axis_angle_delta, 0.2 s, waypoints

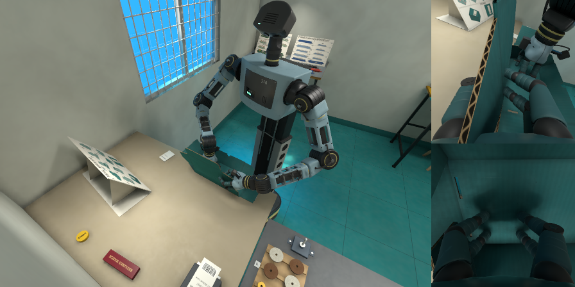R 383 -44 818, 0 0 -100, -33 95 0, 44, tips 19 -30 131, 19 30 131, -19 31 131, -19 -30 131. L 412 114 916, 33 -83 -45, -85 -47 24, 0, tips 19 7 130, 19 -5 130, -19 -7 130, -19 6 130. Base. Camera 811 593 1711, -44 -60 -67, -80 60 0

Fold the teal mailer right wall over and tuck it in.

right position: 0.0 -0.1 -0.8; rotation: 0.32 0.80 -0.50 0.4; gripper: 4.5; thumb: -0.1 -0.1 0.0; index: 0.0 -0.1 0.0; middle: 0.0 -0.1 0.0; ring: 0.0 -0.1 0.1
left position: -2.0 -0.6 -0.2; rotation: 0.60 -0.80 -0.06 7.9; thumb: 0.0 -2.2 -1.3; index: 0.0 3.3 -2.5; middle: 0.0 3.3 -2.5; ring: 0.0 -3.0 -2.2
base: 0.0 0.0 0.0
